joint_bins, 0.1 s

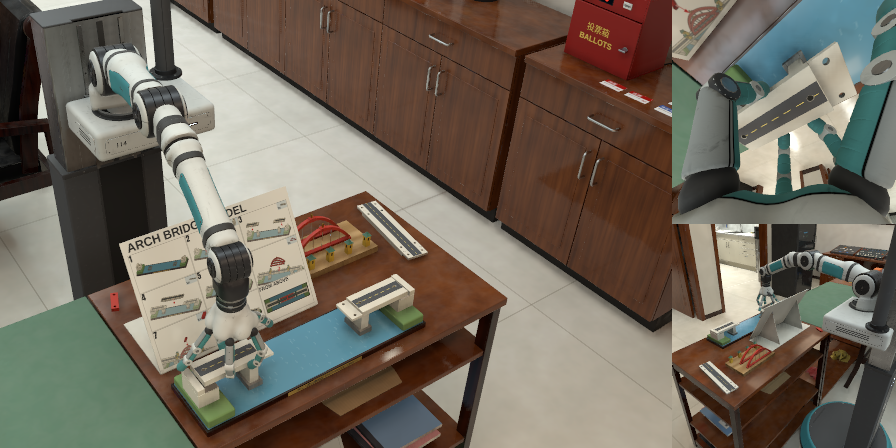R joints 8 75 40 0 65 -8, 791 -107 104, 0 0 -100, 100 0 0, 64, tips 0 -40 146, 111 -36 130, 24 32 146, -23 32 146, -101 -33 139. Torso joints 767. Base. Camera 1838 -692 1310, -64 51 -58, 59 80 5

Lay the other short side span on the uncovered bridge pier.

128 128 128 128 127 128 79 128 128 128 128 128 128 128 128 128 128 128 128 128 128 128 128 128 128 128
